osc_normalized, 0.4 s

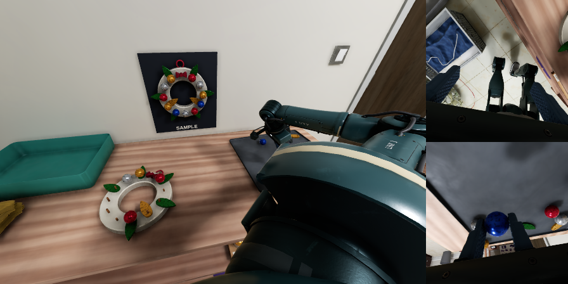R 194 -655 103, -27 -39 -88, 82 -58 0, 35. L 362 206 346, 0 0 -100, 0 -100 0, 110. Base. Head -50 35. Camera 86 -68 505, 53 -63 -57, -77 -64 0

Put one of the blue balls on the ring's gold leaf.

[0.298, 0.535, -0.002, 0.002, 0.005, 0.026, 0.51, 0.000, 0.000, 0.000, 0.000, 0.000, 0.000, -1.00, 0.000, 0.000, 0.000, 0.000, 0.000]
